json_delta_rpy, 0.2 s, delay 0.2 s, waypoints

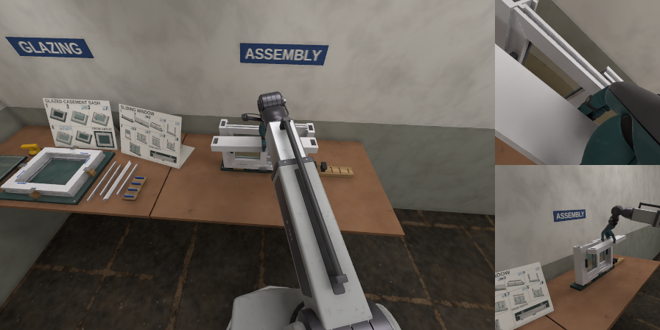R 663 161 318, -24 -4 -97, 97 1 -24, 66, tips 15 5 123, 24 85 123, 7 86 123, -8 29 64, -17 31 56. Base. Head 5 48. Camera 33 179 873, 67 6 -74, 9 -100 0

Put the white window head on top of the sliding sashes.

{"arm": {"position": {"x": 73.8, "y": -2.4, "z": 65.4}, "rotation": {"roll": 2.1, "pitch": -4.4, "yaw": -0.1}, "grip": 0.55, "thumb": {"thumb_x": 0.9, "thumb_y": 22.3, "thumb_z": -2.6}, "index": {"index_x": -1.3, "index_y": -14.8, "index_z": -0.1}, "middle": {"middle_x": -0.3, "middle_y": -11.8, "middle_z": -1.5}, "ring": {"ring_x": -0.2, "ring_y": 0.2, "ring_z": -1.0}, "little": {"little_x": 0.5, "little_y": 0.1, "little_z": 0.6}}, "base": {"forward": -0.2, "left": -0.2, "turn_left": 0.0}}
